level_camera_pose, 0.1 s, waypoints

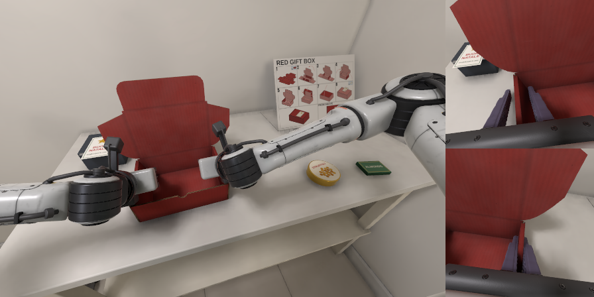R -24 381 403, -22 64 74, 96 0 29, 9. L -242 380 339, -21 64 74, 96 -1 28, 43. Base. Head -16 39. Camera 414, 0 63 78, 100 0 0
R494595351478564574596500529009 L439595335479564574596499528043 B500500500 E500500

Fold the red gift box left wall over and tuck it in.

R494596351478564573596500529042 L438595335478565573596500529042 E498500
